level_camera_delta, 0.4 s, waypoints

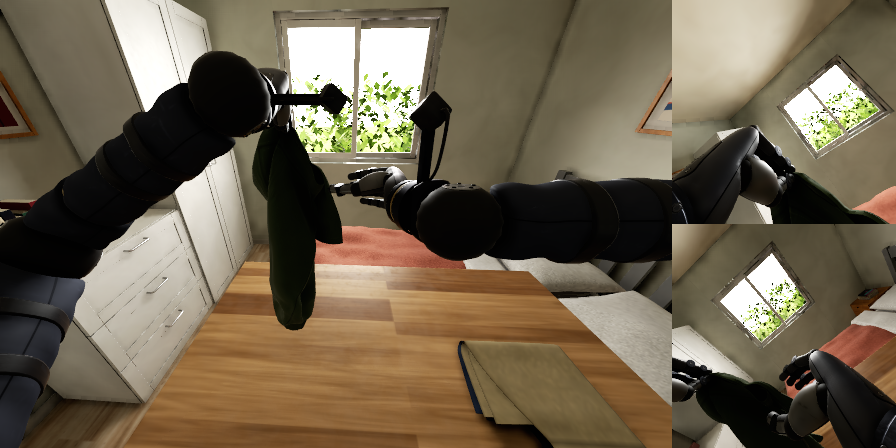R 18 129 387, -80 21 56, 58 0 82, 47, tips 15 16 124, 21 77 125, 4 77 125, -12 78 122, -28 80 109. L -98 35 473, -4 62 79, 3 79 -62, 0, tips 14 -36 122, 21 -46 124, 4 -47 126, -12 -47 122, -27 -48 110. Base. Head 3 29. Camera 667, 0 48 88, 100 0 0

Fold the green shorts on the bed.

R498500501500500500501t499500500i500500500m500501500r500500500l500500500 L499499501t506468483i497520489m501511494l500500500 B500500500
